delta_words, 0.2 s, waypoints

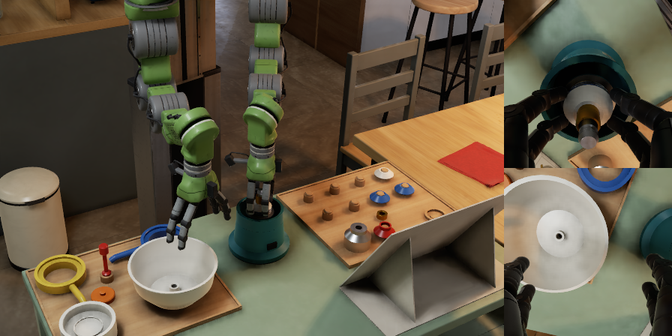R -102 961 1291, 0 100 0, 66 0 75, 126, tips 18 -74 147, 18 74 147, -18 74 147, -18 -74 147. L 40 1011 1454, 0 100 0, 16 0 99, 46, tips 19 31 146, 18 -31 146, -18 -31 146, -18 31 146. Base. Camera 1144, 1 53 85, 100 -2 0

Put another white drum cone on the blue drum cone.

R up 1 tipaway 0r500500500 L right 0 open 5t500503500i500497500m500498500r500503500 B500500500
